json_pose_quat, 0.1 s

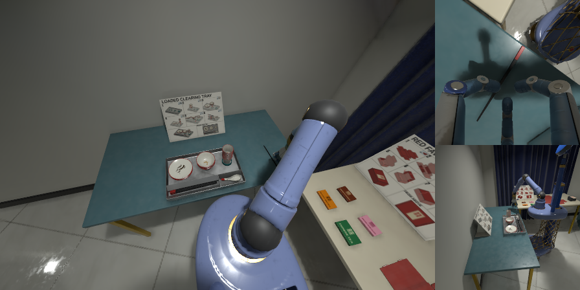R 376 -348 842, -1 0 -100, -5 100 0, 26, tips 0 -21 133, 18 10 132, -18 10 132. Base. Camera 13 134 1602, 61 -14 -78, -23 -97 0
{"arm": {"position": [0.376, -0.348, 0.842], "rotation": [0.004, 0.026, -1.000, 0.001], "gripper": 0.026, "thumb": [0.000, -0.021, 0.133], "index": [0.018, 0.010, 0.132], "middle": [-0.018, 0.010, 0.132]}, "base": [0.000, 0.000, 0.000]}

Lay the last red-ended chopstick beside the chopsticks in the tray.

{"arm": {"position": [0.405, -0.347, 0.830], "thumb": [0.000, -0.022, 0.132], "index": [0.018, 0.011, 0.132]}}
